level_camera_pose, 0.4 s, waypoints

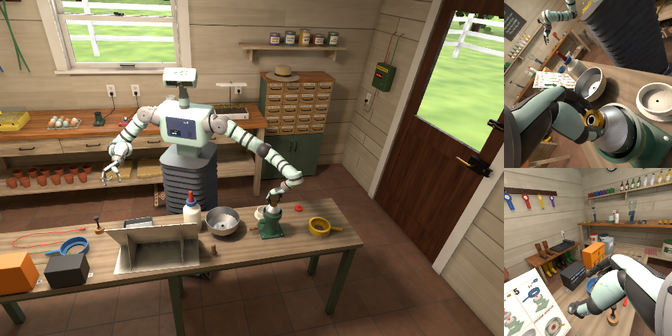R -682 935 1255, 37 63 -68, -87 0 -49, 37, tips 13 5 105, 13 73 106, 5 37 62. L 179 1050 1290, -1 100 0, 100 1 2, 28, tips 14 -19 104, 19 -59 105, 3 -60 104. Base. Camera 1274, 3 54 84, 100 -5 0
R329734564537563432413500451037t500500500i500500500m500500500 L545762573499600500600501502028t500500500i500500500m500500500 B500500500

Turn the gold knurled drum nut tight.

R330734564537563432413499451037 L545762573500600500600500505014t499490498i499507499m500503499
